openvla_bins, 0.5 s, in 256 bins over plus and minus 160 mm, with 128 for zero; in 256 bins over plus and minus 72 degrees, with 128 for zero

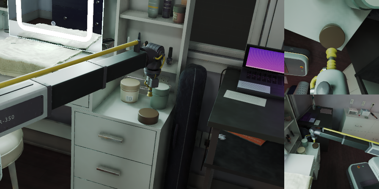R 32 4 1598, -9 89 44, 93 -9 36, 40. Camera 811, 9 -90 -44

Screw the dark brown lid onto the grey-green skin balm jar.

129 137 128 129 112 121 255
